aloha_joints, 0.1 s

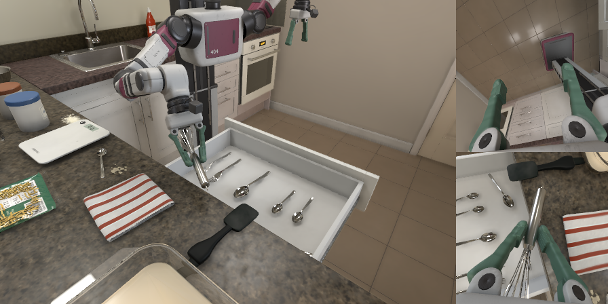R joints 28 61 81 -128 77 19, 546 -448 979, 58 -13 -81, -31 -95 -6, 19. L joints 9 131 124 -50 76 -152, 271 287 1122, 0 0 -100, 0 -100 0, 100. Torso joints 741. Camera 1004 -731 1368, -63 53 -57, 65 76 0
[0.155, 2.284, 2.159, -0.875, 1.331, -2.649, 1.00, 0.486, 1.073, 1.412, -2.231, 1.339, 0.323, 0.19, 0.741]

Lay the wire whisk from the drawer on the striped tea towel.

[0.155, 2.284, 2.158, -0.876, 1.331, -2.650, 1.00, 0.520, 1.111, 1.246, -2.245, 1.299, 0.278, 0.01, 0.741]
